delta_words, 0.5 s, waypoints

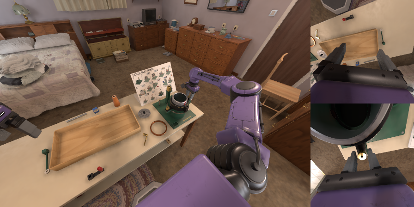R 277 583 622, 0 100 0, -50 0 87, 34. L -470 335 167, 0 100 0, -100 0 -9, 94. Base. Head -32 47. Camera 1485, 0 73 68, 100 0 0

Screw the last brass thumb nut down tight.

R right 0 ccw 67 L right 0 B500500500
